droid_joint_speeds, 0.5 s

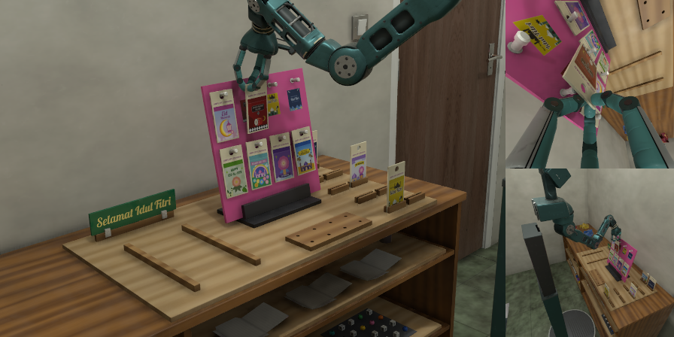R joints -20 43 90 -37 -108 -108, 612 143 375, 24 19 -95, -43 90 6, 2, tips 0 -9 152, 9 5 149, -8 5 152. Torso joints 838. Base. Camera -566 1298 676, 68 -67 -30, -71 -70 -4

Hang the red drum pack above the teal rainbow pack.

[0.05, 0.11, -0.24, 0.09, 0.06, 0.05, 1.00, 0.000, 0.000, 0.000, 0.000, 0.000, 0.000, 0.000, 0.000, 0.000, 0.000, 0.000, 0.000, 0.000]
